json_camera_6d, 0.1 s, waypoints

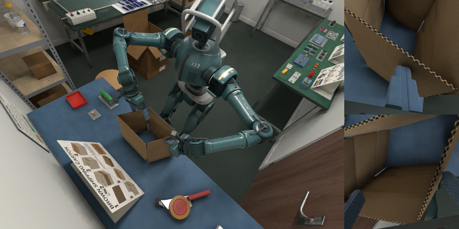R -169 -3 877, 19 77 61, -69 -33 64, 110. L -16 144 841, -55 3 83, 69 -55 48, 0. Base. Camera 1019, 11 -56 -82
{"right": {"position": [-0.169, -0.003, 0.877], "rotation": [-0.697, 0.543, -0.468, -0.690, -0.333, 0.642], "gripper": 0.110}, "left": {"position": [-0.016, 0.144, 0.841], "rotation": [-0.468, -0.837, -0.283, 0.689, -0.546, 0.477], "gripper": 0.000}, "base": [0.000, 0.000, 0.000]}

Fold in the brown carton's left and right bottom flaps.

{"right": {"position": [-0.148, 0.019, 0.874], "rotation": [-0.685, 0.552, -0.475, -0.698, -0.311, 0.645], "gripper": 0.110}, "left": {"position": [-0.038, 0.126, 0.851], "rotation": [-0.486, -0.823, -0.293, 0.673, -0.566, 0.476], "gripper": 0.000}, "base": [0.000, 0.000, 0.000]}
